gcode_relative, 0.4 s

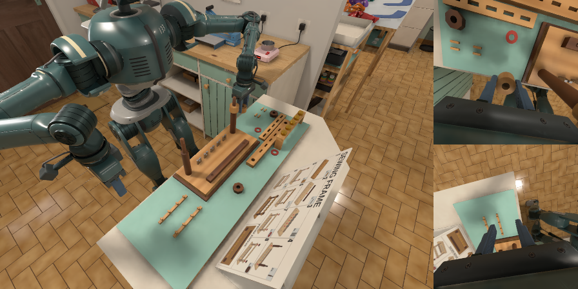R 372 -370 242, 0 0 -100, -100 1 0, 42. L 360 240 110, 1 0 -100, 0 -100 0, 36. Base. Camera 762 -433 712, -43 52 -74, 78 62 -2

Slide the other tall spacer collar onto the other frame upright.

T2 G91 G1 X-0.4 Y-1.0 Z93.8 A0.0 B0.0 C0.0 S26.6
